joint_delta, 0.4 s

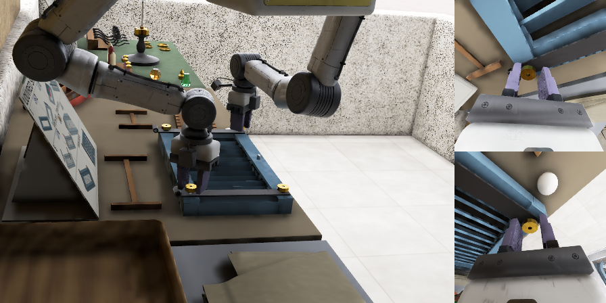R joints 1 -11 6 93 -11 -93 143, 404 -204 864, 0 0 -100, 50 -87 0, 33. L joints 37 33 -126 123 14 -77 -117, 88 136 867, 0 0 -100, -82 -58 0, 33. Torso joints 558. Base. Camera -943 766 1412, 77 -53 -36, -54 -84 9

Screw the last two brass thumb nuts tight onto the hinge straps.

R500606383498608490205500 L388550641499477472794501 B500500500
